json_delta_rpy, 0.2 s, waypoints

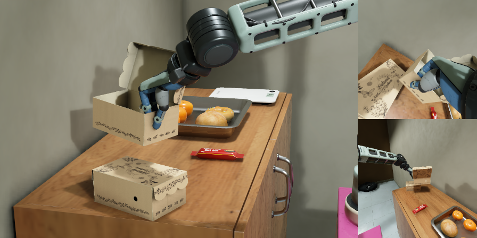R 739 332 153, 12 -8 -99, 94 -33 14, 0, tips 13 31 105, 17 41 105, 3 41 104, -10 39 103, -23 40 92. Camera 404 1366 462, 25 -93 -27, -97 -26 -1

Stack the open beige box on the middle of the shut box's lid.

{"arm": {"position": {"x": -22.7, "y": 45.8, "z": 0.0}, "rotation": {"roll": -0.5, "pitch": 0.6, "yaw": 1.0}, "thumb": {"thumb_x": 1.0, "thumb_y": 13.2, "thumb_z": -5.1}, "index": {"index_x": -0.2, "index_y": -3.8, "index_z": -2.1}, "middle": {"middle_x": 0.1, "middle_y": -1.4, "middle_z": -0.7}, "ring": {"ring_x": 0.5, "ring_y": -2.3, "ring_z": -1.1}, "little": {"little_x": -0.4, "little_y": -0.3, "little_z": 0.0}}}
